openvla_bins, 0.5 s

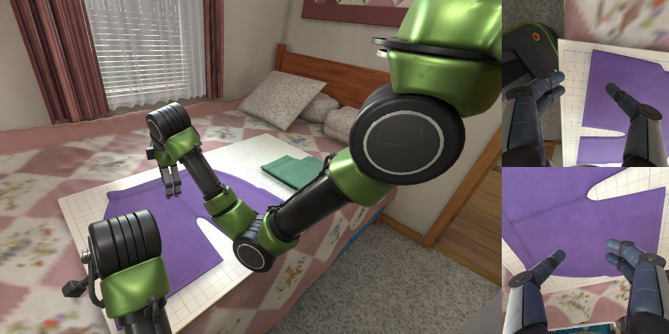R -241 55 708, -9 84 53, 53 49 -69, 59, tips 0 -39 145, 12 38 146, -12 38 147. L -235 257 480, -9 84 53, -69 -44 57, 60, tips 0 39 145, 12 -38 147, -12 -38 147. Base. Camera 614, 9 -84 -53

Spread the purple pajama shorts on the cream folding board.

58 124 152 128 128 128 120 128 128 128 128 128 128 128 128 128 111 128 142 128 122 124 121 128 128 128 128 128 128 128 128 128 128 128 128
